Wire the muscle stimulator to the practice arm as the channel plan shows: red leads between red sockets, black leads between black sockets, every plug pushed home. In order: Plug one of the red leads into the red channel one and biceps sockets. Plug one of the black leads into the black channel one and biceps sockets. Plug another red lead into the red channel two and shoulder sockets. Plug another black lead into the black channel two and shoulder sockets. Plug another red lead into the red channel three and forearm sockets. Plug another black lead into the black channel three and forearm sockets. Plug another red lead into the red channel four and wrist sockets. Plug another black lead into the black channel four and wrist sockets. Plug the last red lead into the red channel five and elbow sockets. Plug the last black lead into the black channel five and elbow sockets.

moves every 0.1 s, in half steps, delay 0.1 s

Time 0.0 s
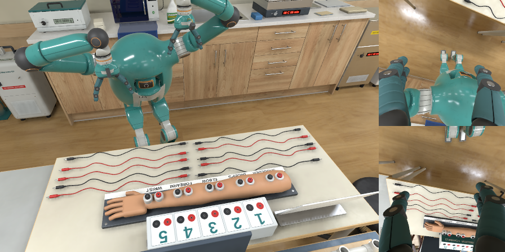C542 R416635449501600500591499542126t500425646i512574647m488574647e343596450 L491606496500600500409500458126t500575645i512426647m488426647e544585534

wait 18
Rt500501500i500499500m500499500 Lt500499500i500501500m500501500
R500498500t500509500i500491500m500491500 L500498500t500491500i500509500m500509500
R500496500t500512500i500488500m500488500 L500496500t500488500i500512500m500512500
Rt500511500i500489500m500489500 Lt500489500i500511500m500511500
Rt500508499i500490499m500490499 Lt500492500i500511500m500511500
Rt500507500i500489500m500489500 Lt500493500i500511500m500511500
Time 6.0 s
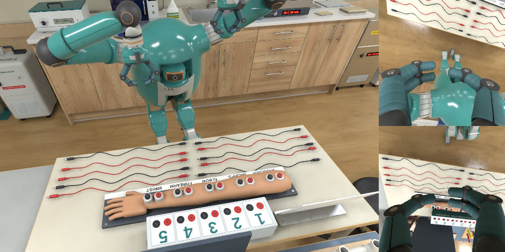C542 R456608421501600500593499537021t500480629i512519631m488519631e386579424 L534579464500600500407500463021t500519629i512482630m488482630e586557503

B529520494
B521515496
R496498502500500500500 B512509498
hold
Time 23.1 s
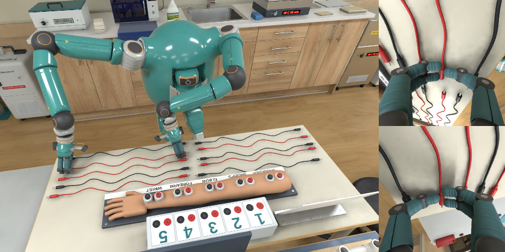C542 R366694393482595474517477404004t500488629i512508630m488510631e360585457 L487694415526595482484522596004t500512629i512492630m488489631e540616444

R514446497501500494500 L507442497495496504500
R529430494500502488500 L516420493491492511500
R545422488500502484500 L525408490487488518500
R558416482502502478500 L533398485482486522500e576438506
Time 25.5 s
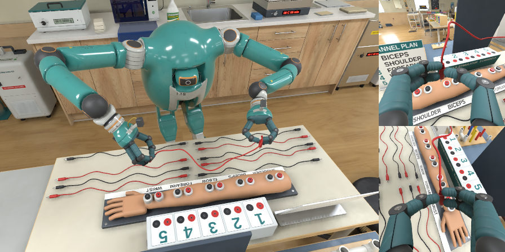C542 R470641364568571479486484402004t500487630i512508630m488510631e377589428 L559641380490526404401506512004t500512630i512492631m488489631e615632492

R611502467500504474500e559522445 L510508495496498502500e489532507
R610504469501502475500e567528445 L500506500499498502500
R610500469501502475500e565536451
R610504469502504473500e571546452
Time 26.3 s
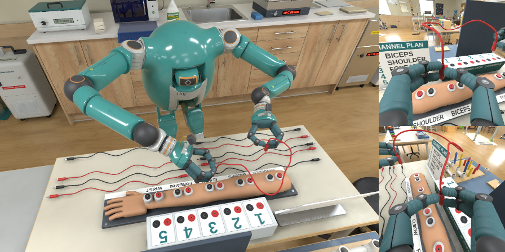C542 R519642351588542477478493403004t500488630i512508631m488510631e406606406 L562643378492522403400503509004t500512630i512492631m488489631e613640494

R605538470500502481500
R599548472500502484500
R593550475500504484500
R573546481498504487500
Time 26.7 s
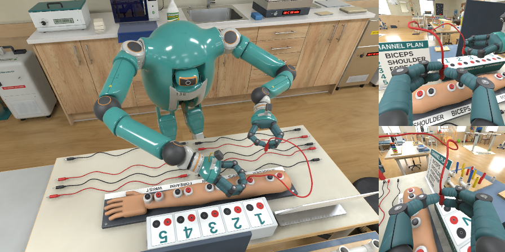C542 R541649345593529477476497403004t500488630i512508631m488510631e428624403 L562643378492522403400503509004t500512630i512492631m488489631e613640494

R548540487500502493500
R523526493
R508514498499500497500
R500506500
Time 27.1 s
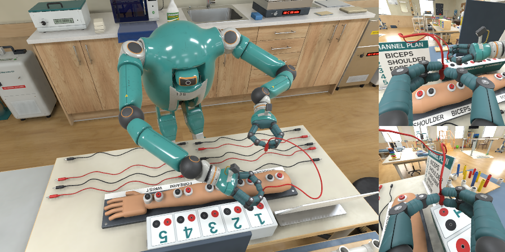C542 R553657342594523475475499403004t500488630i512508631m488510631e443635407 L562643378492522403400503509004t500512630i512492631m488489631e613640494

hold
hold
R500500500
hold
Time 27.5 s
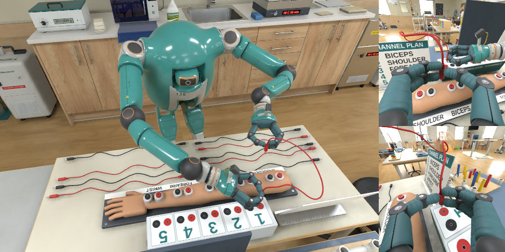C542 R553658342594522475475499403004t500488630i512508631m488510631e443636407 L562643378492522403400503509004t500512630i512492631m488489631e613640494

hold
hold
R501506498
R502514497
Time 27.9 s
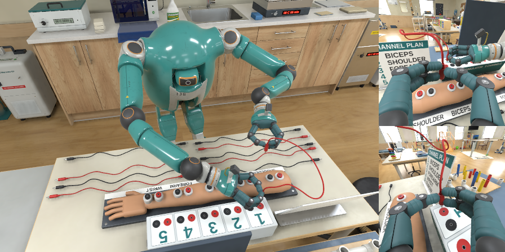C542 R553658342594522475475499403004t500488630i512508631m488510631e443636407 L562643378492522403400503509004t500512630i512492631m488489631e613640494

R505522496499500502500
R506524494
R504524493499502502500
R504522498
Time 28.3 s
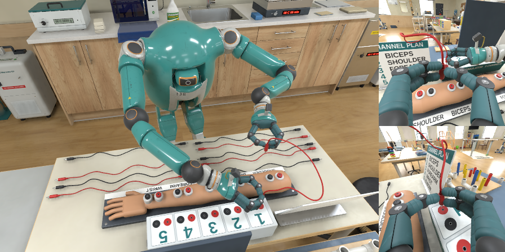C542 R554662341594523475475498403004t500488630i512508631m488510631e447638408 L562643378492522403400503509004t500512630i512492631m488489631e613640494

R501518498
R501518498
R501516498
R500516500
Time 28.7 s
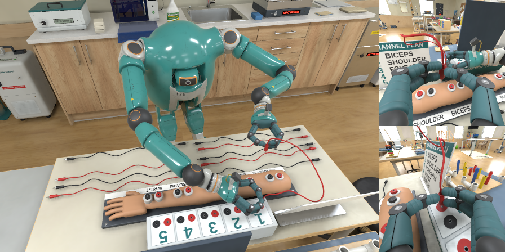C542 R554666341594523475474498403004t500488630i512508631m488510631e450640410 L562643378492522403400503509004t500512630i512492631m488489631e613640494

hold
hold
hold
R501514498t500518487i500486491m500485491 L501500498
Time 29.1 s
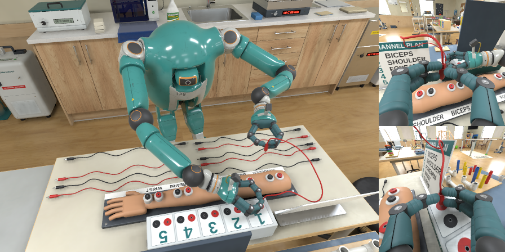C542 R554667341594523474474498403004t500488630i512508631m488510631e450641410 L562643378492522403400503509004t500512630i512492631m488489631e613640494

R500520500t500520484i500484489m500483489
R500526500m500482489
R500532500
R500532500i500483488m500482488
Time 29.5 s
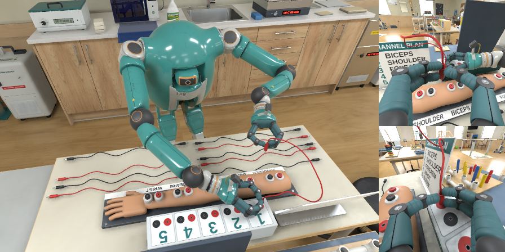C542 R554668341594522474474498403004t500488629i512508631m488510631e451641411 L562643379492522403400503509004t500512630i512492631m488489631e613640494

R501534498501500503500
R501532498t500521484i500481487m500488493
R499534497t500520485i500480488m500494497
hold
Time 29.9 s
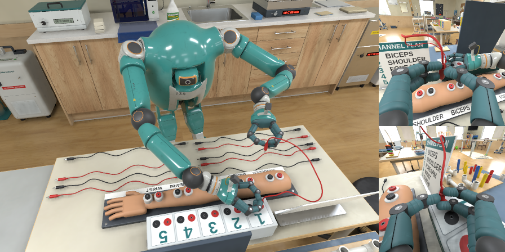C542 R554669341594522474474498403000t500489629i512510631m488497624e452642411 L562643379492522403400503509004t500512630i512492631m488489631e613640494

hold
R499524497
R499516497501500503500
R501508498
R500500500500500500500e493492496
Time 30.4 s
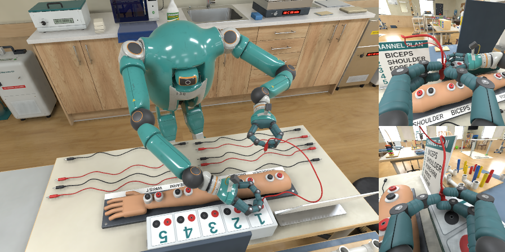C542 R554669341594522475474499403000t500489629i512510631m488497625e451642411 L562643379492522403400503509004t500512630i512492631m488489631e613640494

R500498500t500521484i500478487m500493496e495492497
R501498498
hold
hold
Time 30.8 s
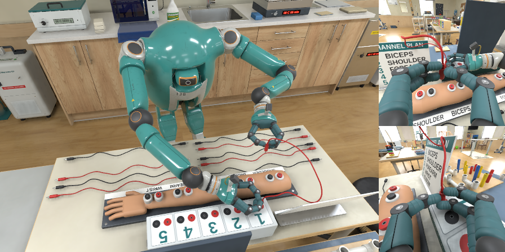C542 R554669341594522475474499403000t500490629i512511632m488497625e450642411 L562643378492522403400503509004t500512630i512492631m488489631e613640494

Rt500521483i500476485m500493495
hold
R501500498
R501512498
R501522498
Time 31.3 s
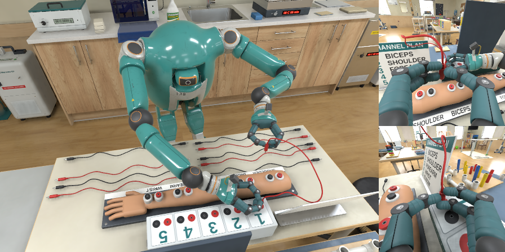C542 R554669341594522475474499403000t500490630i512511632m488497625e450641411 L562643378492522403400503509004t500512630i512492631m488489631e613640494

R500524500501500503500
hold
R499514497
R499504497t500517488i500481490m500494497
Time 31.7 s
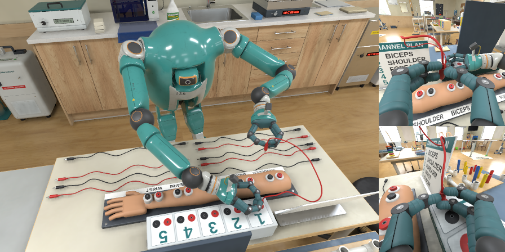C542 R554669341594521475474499403000t500491630i512511632m488497625e451642411 L562643379492522403400503509004t500512630i512492631m488489631e612640494

R501502498t500506496i500493497m500498499
R502500497500500500500t500499500i500501500m500501500 L499500497
Rt500498500i500502500m500502500 L492502490e489514491
R501500498t500497500i500504500m500503500 L483506482e475530483
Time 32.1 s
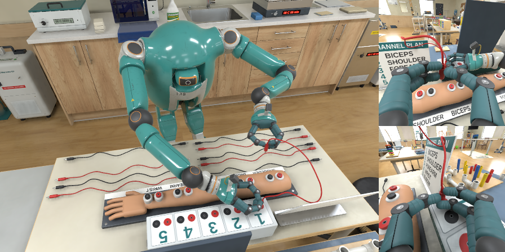C542 R554669341594522475474499403000t500490630i512510633m488497626e450642411 L562643378492522403400503509004t500512630i512492631m488489631e612640494

R499498502t500496500i500506500m500505500 L468520471e466538472
R493496503t500490501i500510499m500515502 L458534465
R482492506t500493500i500506499m500517504 L460552466
R473480507t500495499i500503499m500515504 L467560473
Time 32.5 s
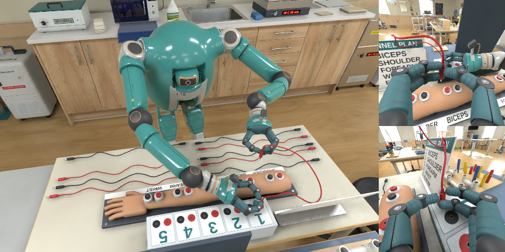C542 R553668341594522475474499403007t500485630i512516632m488503626e449642410 L556647373492522403400503509004t500512630i512492631m488489631e606647488

R469460509t500499499i500500499 L482562484502502501500
R469438512501500503500 L493552493
R472420523499498509500 L498534499500500500500e490514505
R474418535500498516500 L499518502e496506502
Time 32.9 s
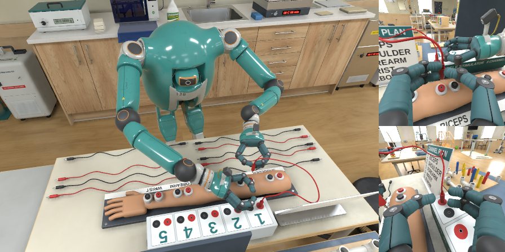C542 R547660343594523474474498403020t500480630i512519631m488517630e436637407 L551659368491522403401502510004t500512630i512492631m488489631e599655486

R472424553499496528500 L500506500
R469442570500496538500e461322490
R465456580499496544500e478322510
R461478586500496549500e499334525 L499500502
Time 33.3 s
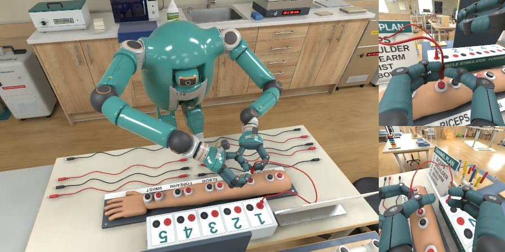C542 R541644354589540476477492403021t500480630i512519631m488518630e424606402 L551661368491522403400502509004t500512630i512492631m488489631e599656487

R461488586498496553500
R461494586498496553500
R465498589499496556500
R465500589499494556500
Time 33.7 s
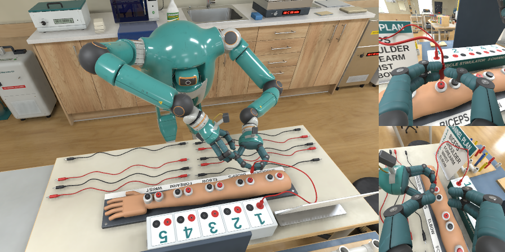C542 R533641372570568477485483403021t500480630i512519631m488518630e426574409 L551661369491522403400502509004t500512630i512492631m488489631e599656487

R471498583499494551500e537438532
R473500575499496544500e541448529
R481498554498496534500e533464523
R486500534500498523500
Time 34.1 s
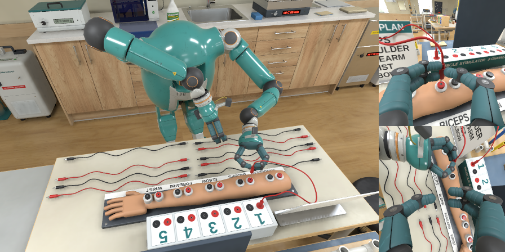C542 R525641390542588477496477403021t500480630i512519631m488518630e432560416 L551661369491522403400502509004t500512630i512492631m488489631e599656487

R494502517
hold
hold
hold
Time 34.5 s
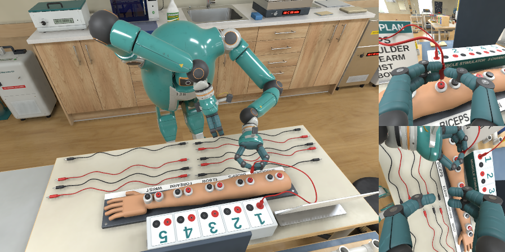C542 R523641394533592477499476403021t500480630i512519631m488518630e435557418 L551661369491522403400502509004t500512630i512492631m488489631e599656487

L501506498499500502500
L500512496500500504500
L499518495501498505500
L500522493501498505500e480524506
L501522494500498504500e479526508
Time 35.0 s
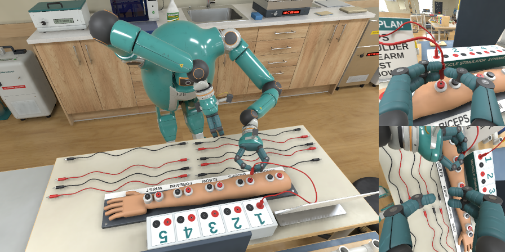C542 R523641394533592477499476403021t500480630i512519631m488518630e435557418 L551664368491522403400499509004t500512630i512492631m488489631e596660487

L502516497e483522508
L501516498
L498516499
L500516500
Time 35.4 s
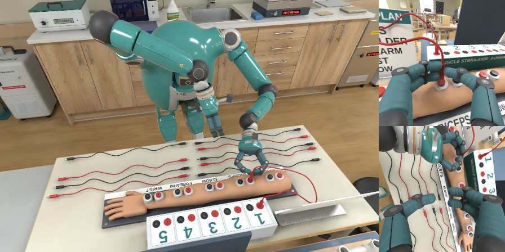C542 R523641394533592477499476403021t500480630i512519631m488518630e436557418 L551667367491521403400498508004t500512630i512492631m488489631e594663488

L500516500
hold
hold
hold
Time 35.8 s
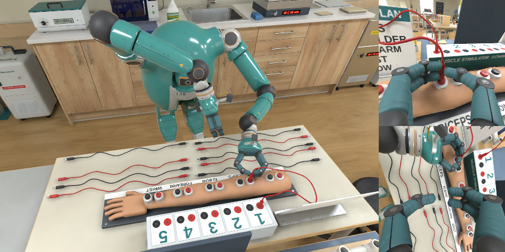C542 R523641394533592477499476403021t500480630i512519631m488518630e436557418 L551668367492521403400498508004t500512630i512492631m488489631e593664489

hold
hold
L500510500t500481486i500515490m500517490
L500516500t500479484i500517489m500519489
L502522501i500517488m500519488
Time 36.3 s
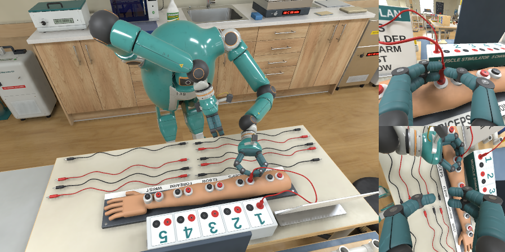C542 R523641395533592477499476403021t500480630i512519631m488518630e436557418 L551669367491521403400498508004t500512630i512493631m488489631e593664489

L502530501t500478483m500520488
L500536500
L500534500
L502536501
